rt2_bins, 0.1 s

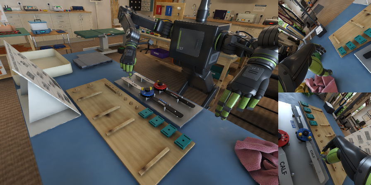R 474 -93 97, 4 2 -100, 77 64 5, 1, tips 15 35 124, 16 57 125, 6 45 63, -10 42 56, -22 42 51. L 481 393 181, -1 0 -100, -100 0 1, 71, tips 15 -4 125, 24 -89 125, 6 -90 126, -10 -40 66, -21 -39 60. Base. Camera 906 456 440, -57 -62 -55, -76 65 4

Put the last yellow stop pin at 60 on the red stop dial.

0 117 142 128 128 128 137 254 128 128 128 128 128 128 128 128 128 128 128 128 128 128 128 128 128 128 128 128 128 67 128 128 128 128 128 128 128 128 128 128 128 128 128 128 128 128 128 128
